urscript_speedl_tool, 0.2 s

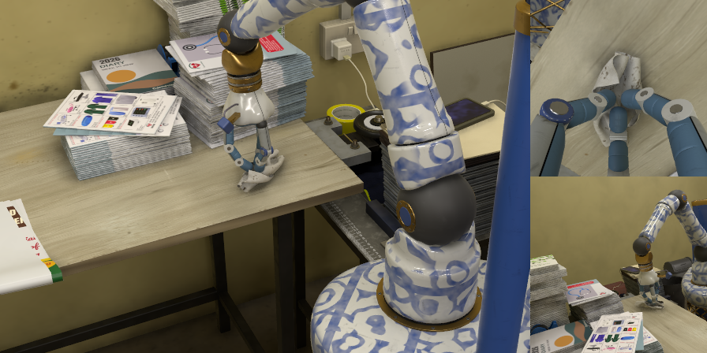R -51 851 1372, 6 99 -9, -59 11 80, 7, tips 0 -12 147, 10 6 147, -10 6 147. Camera 1648, -2 54 84, 100 4 0

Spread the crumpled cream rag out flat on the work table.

speedl(in_tool([-0.002, 0.007, 0.062, 0.00, 0.00, 0.00]), a=5)
rq_move(242)
set_thumb([0.000, 0.000, 0.000])
set_index([0.000, 0.000, 0.000])
set_middle([0.000, 0.000, 0.000])
